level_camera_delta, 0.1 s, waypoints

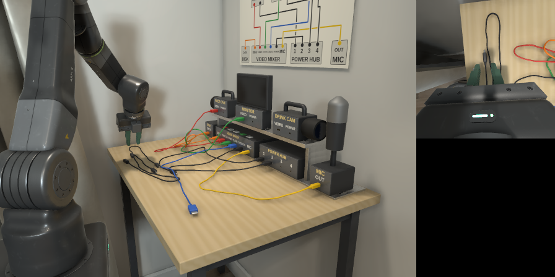R -285 303 1073, -20 89 41, 90 0 45, 25. Base. Camera 375, -1 27 96, 100 3 0

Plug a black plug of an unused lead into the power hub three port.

R490530510 B500500500
